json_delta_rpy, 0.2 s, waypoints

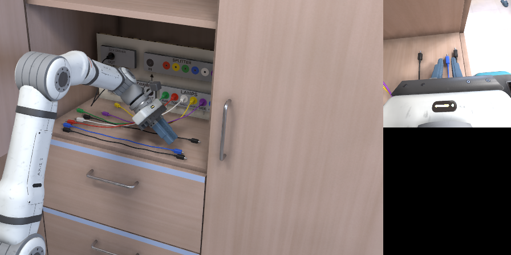R 575 -157 46, -1 -74 -67, -100 1 0, 20. Base. Camera -530 -619 655, 85 31 -43, 36 -93 5

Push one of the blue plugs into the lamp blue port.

{"arm": {"position": {"x": 0.0, "y": -3.6, "z": -4.2}, "rotation": {"roll": 0.0, "pitch": 0.0, "yaw": 0.1}}, "base": {"forward": 0.2, "left": 0.0, "turn_left": 0.0}}
